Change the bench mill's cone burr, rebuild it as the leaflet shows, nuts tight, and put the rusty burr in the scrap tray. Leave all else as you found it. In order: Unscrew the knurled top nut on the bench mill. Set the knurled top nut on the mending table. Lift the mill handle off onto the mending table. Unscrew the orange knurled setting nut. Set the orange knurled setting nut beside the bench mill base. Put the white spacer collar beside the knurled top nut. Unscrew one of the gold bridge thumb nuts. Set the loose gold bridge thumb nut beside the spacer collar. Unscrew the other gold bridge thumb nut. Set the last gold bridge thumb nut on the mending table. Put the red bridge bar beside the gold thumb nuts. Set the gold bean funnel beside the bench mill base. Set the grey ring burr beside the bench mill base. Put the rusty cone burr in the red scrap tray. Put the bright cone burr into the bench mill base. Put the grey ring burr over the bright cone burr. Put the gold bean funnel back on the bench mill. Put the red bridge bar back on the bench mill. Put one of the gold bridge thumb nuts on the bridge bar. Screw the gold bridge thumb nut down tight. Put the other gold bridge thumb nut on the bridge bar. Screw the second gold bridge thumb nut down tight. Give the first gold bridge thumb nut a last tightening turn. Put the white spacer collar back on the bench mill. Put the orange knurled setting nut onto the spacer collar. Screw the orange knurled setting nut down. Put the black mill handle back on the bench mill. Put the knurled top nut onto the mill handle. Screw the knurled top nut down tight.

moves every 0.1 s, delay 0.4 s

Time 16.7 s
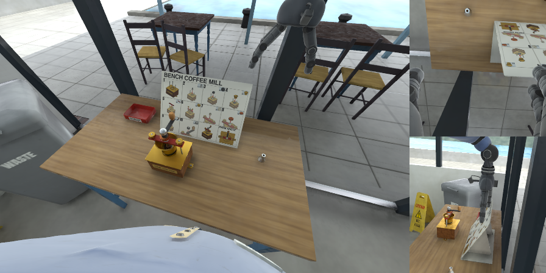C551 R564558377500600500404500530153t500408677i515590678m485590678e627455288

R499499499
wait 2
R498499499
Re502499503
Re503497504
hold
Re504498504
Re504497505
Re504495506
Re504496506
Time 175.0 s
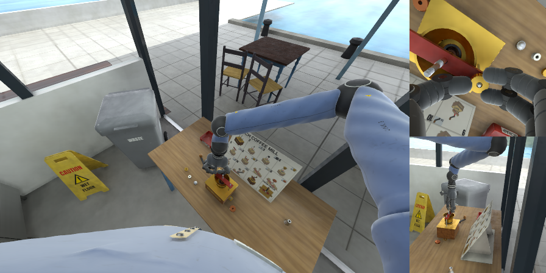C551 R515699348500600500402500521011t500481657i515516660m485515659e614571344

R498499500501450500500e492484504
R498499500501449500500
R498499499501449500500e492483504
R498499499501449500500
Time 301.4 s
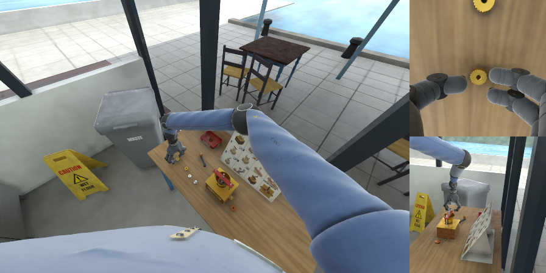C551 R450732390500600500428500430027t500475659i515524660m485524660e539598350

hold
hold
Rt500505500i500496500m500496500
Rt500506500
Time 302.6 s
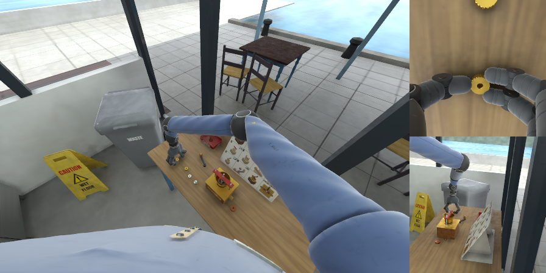C551 R450737390500600500428500430014t500481659i515518660m485518660e538604348

hold
Rt500504499i500497499m500496499
hold
Ri500496499m500496498
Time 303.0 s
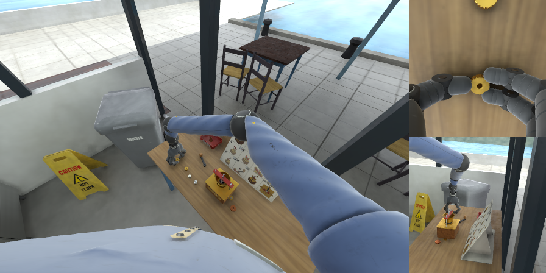C551 R450737390500600500428500430013t500481657i515517659m485517660e538604347

Rt500505498m500495498
R500497499
R500492499i500496498
R500485499i500495498m500495498
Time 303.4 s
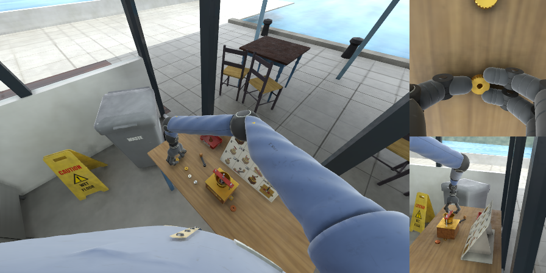C551 R450737390500600500428500430012t500482658i515516659m485516660e538604347

R501475498t500506498
R503466498500498500500
R511458493500491500500m500494497
R520454486500484500500t500506497i500495498
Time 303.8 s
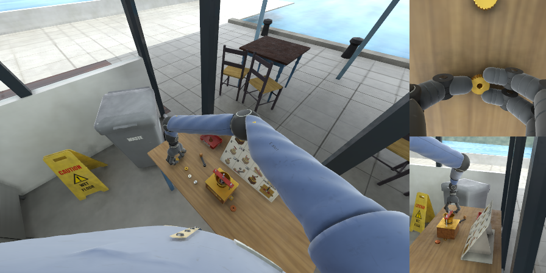C551 R451735390500600500428500430012t500482658i515516659m485516660e538603348

R532453480500481500500
R539454475499480500500
R544457472499481500500e550464507
R546460470499482499500
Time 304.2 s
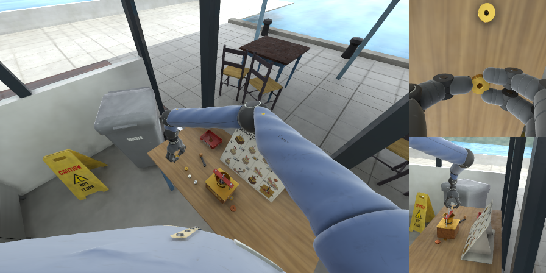C551 R453721388500600501434500425012t500482658i515516660m485516660e545596351

R547464469499482499500
R547466469498483499500
R549468468498483499500
R550471467498482500500
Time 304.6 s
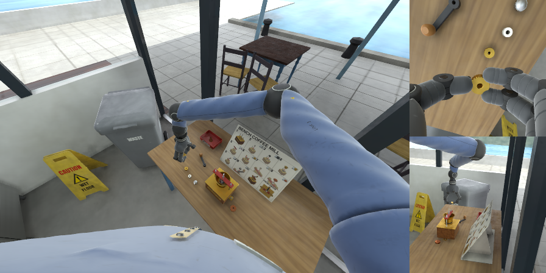C551 R469702378500600502457501410011t500482658i515516660m485516660e565581355

R551474467499481500500e553475487
R551477467499480499500e550469486
R548484468499481499500e539460488
R543494471499484499500e534470487
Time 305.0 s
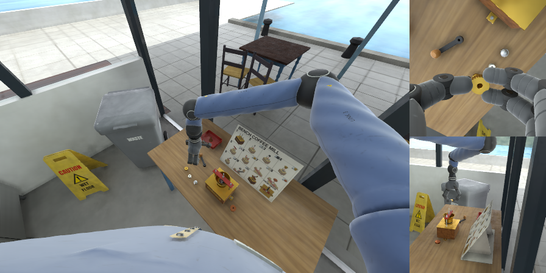C551 R489689365500600501481501402011t500482658i515516660m485516660e587568354

R527510481498490499500e523494491
R511524491e510514496
R502526498
R499517500
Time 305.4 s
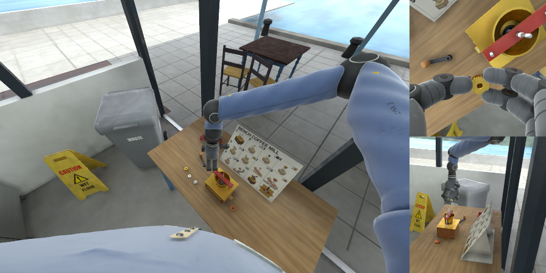C551 R510681352500600502508502400011t500482658i515516660m485516660e606555348

R498508498
R499502499501500500500
hold
hold
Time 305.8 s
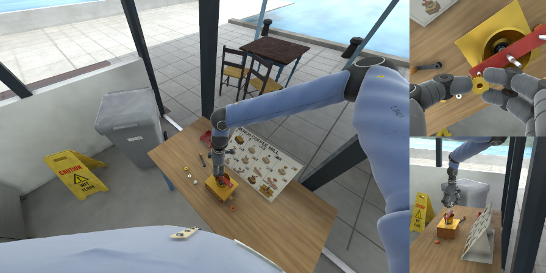C551 R515689348500600500514500401011t500482658i515516660m485516660e611556346

hold
hold
R497499500
hold
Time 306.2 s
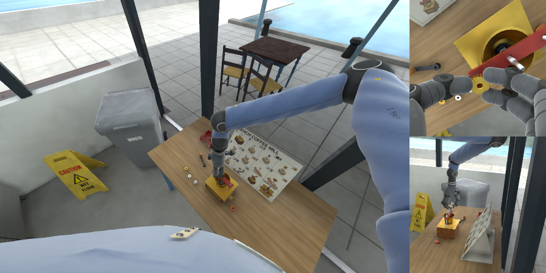C551 R515691348500600500514500401011t500482658i515516660m485516660e611558346

hold
R498498499
hold
hold
R499500500
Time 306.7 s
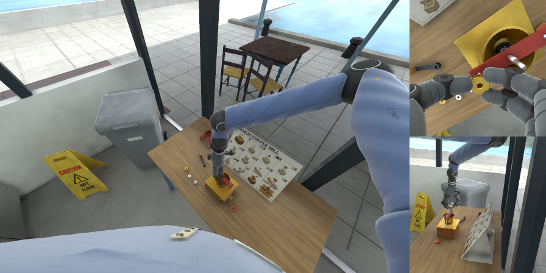C551 R515691348500600500514500401011t500482658i515516660m485516660e611558346

R499501500
R499502500
R499503500
R499504499
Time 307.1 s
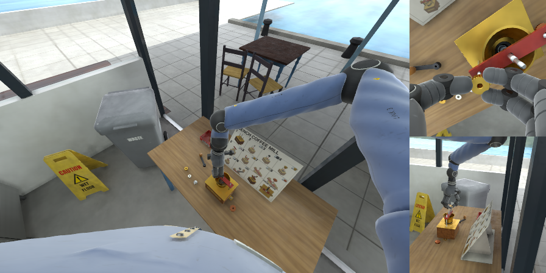C551 R515691348500600500514500401011t500482658i515516660m485516660e611558347

R499504499
R499504499
R499504499
R499505499
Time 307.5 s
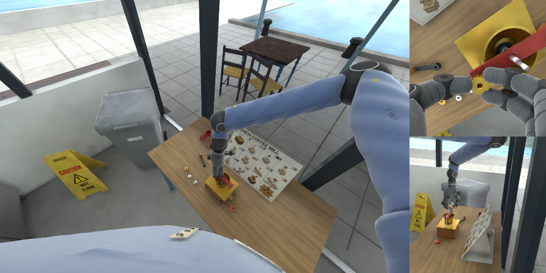C551 R515692349500600500514500401011t500482658i515516660m485516660e611559347

R499505499
R499504499
hold
R499499500
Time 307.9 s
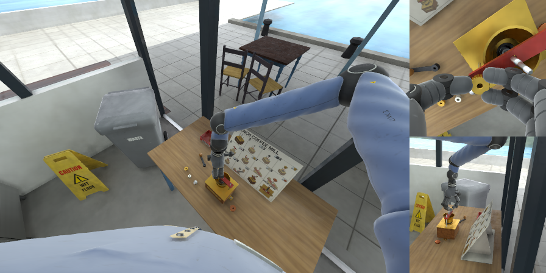C551 R515694349500600500514500401011t500482658i515516659m485516659e611561347

hold
hold
R499499500500520500500
R500499500500540500500i500494497e507511496
R500499500499549500500
